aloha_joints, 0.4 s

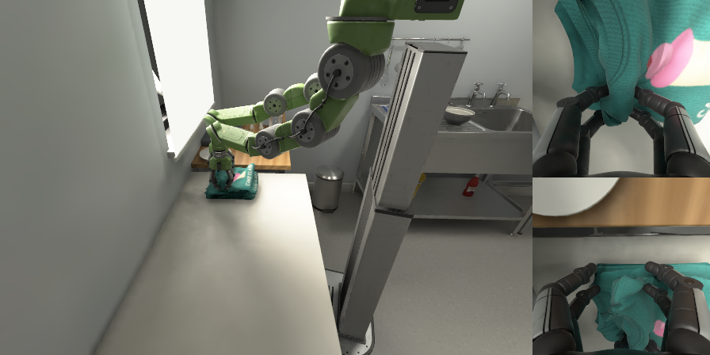R joints -1 37 17 23 149 98 -44, 615 -188 60, -7 -2 -100, -96 -27 7, 66, tips 18 -41 147, 18 41 146, -18 42 147, -18 -41 146. L joints -27 26 20 40 33 -104 75, 548 -42 63, 0 0 -100, -96 -27 0, 22, tips 18 18 146, 18 -20 146, -18 -13 146, -18 17 146. Torso joints 827. Base. Camera 97 839 711, 23 -82 -53, -96 -27 1
[-0.473, 0.457, 0.347, 0.701, 0.568, -1.810, 1.311, 0.18, 0.018, 0.018, 0.146, 0.018, -0.020, 0.146, -0.018, -0.013, 0.146, -0.018, 0.017, 0.146, -0.026, 0.654, 0.305, 0.395, 2.604, 1.711, -0.763, 0.53, 0.018, -0.041, 0.147, 0.018, 0.041, 0.146, -0.018, 0.042, 0.147, -0.018, -0.041, 0.146, 0.827, 0.000, 0.000, 0.000]

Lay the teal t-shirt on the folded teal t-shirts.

[-0.474, 0.460, 0.344, 0.697, 0.564, -1.808, 1.312, 0.00, 0.019, -0.012, 0.131, 0.018, 0.021, 0.122, -0.018, 0.025, 0.121, -0.018, -0.022, 0.123, -0.017, 0.458, 0.460, 0.527, 2.607, 1.738, -0.786, 0.39, 0.018, -0.032, 0.146, 0.018, 0.029, 0.146, -0.018, 0.032, 0.146, -0.018, -0.029, 0.146, 0.827, 0.000, 0.000, 0.000]
